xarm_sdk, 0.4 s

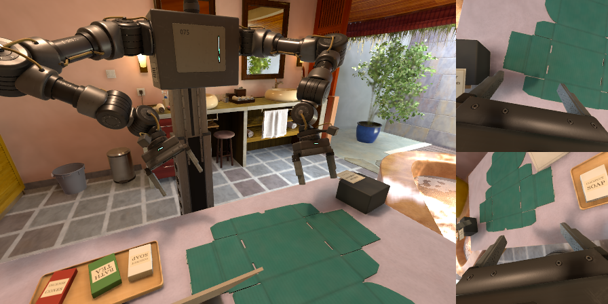R 462 -213 150, 57 32 -76, -4 -91 -41, 110. L 617 181 125, 49 -9 -87, -17 -98 0, 110. Base. Camera 983 -332 455, -82 43 -39, 47 88 -1
right.set_servo_cartesian([462.4, -213.2, 149.9, -151.6, -30.3, -17.8])
right.set_gripper_position(850)
left.set_servo_cartesian([616.5, 181.2, 124.6, 180.0, -30.0, -10.0])
left.set_gripper_position(850)
base.move(0.0, 0.0, 0.0)

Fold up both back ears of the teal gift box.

right.set_servo_cartesian([511.1, -194.6, 96.2, -167.2, -30.4, -13.6])
right.set_gripper_position(475)
left.set_servo_cartesian([619.4, 198.6, 86.0, 180.0, -30.0, -10.0])
left.set_gripper_position(397)
